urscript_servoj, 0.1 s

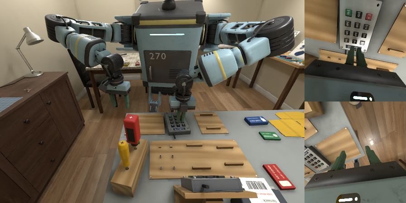R joints 124 46 -123 127 87 -66 -98, 368 -200 134, 0 1 -100, -7 -100 -1, 60. L joints 115 24 -123 118 81 -60 104, 364 95 71, 1 0 -100, -17 99 -1, 8. Torso joints 475. Base. Camera 901 62 510, -83 -16 -53, -17 98 -3
servoj([2.1577, 0.7980, -2.1396, 2.2120, 1.5183, -1.1527, -1.7052]) # right
rq_move(117) # right
servoj([2.0011, 0.4105, -2.1467, 2.0533, 1.4124, -1.0498, 1.8236]) # left
rq_move(236) # left
set_torso([0.475])
set_base([0.000, 0.000, 0.0000])

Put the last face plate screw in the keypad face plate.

servoj([2.1555, 0.7970, -2.1404, 2.2106, 1.5174, -1.1518, -1.7050]) # right
servoj([1.9909, 0.4153, -2.1689, 2.2281, 1.2993, -1.0717, 2.0204]) # left
rq_move(238) # left
